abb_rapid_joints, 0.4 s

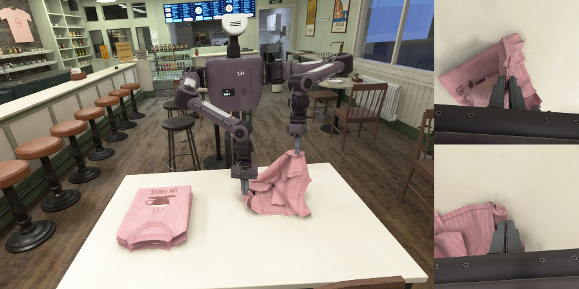R joints 85 1 -115 71 -62 -3 -6, 509 33 96, 12 1 -99, -20 -98 -3, 2. L joints 110 63 -112 121 -76 -4 28, 451 264 262, 20 1 -98, 86 -47 18, 6. Torso joints 832. Base. Camera 1416 6 752, -90 -8 -42, -6 100 -7
T_ROB_R: MoveAbsJ [85.5,0.8,-114.8,71.5,-62.1,-3.5,-6.0], vmax, fine, tool0;
T_ROB_R: g_MoveTo 2.3;
T_ROB_L: MoveAbsJ [110.2,63.1,-111.6,120.8,-76.3,-4.5,28.5], vmax, fine, tool0;
T_ROB_L: g_MoveTo 6.2;
Set_torso [831.8];
Set_base [0.0,0.0,0.0];

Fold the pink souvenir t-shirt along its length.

T_ROB_R: MoveAbsJ [92.7,10.5,-109.1,86.0,-68.2,-5.7,12.8], vmax, fine, tool0;
T_ROB_R: g_MoveTo 1.9;
T_ROB_L: MoveAbsJ [121.2,65.0,-114.8,123.4,-78.3,-0.7,36.4], vmax, fine, tool0;
T_ROB_L: g_MoveTo 4.3;
Set_torso [832.7];
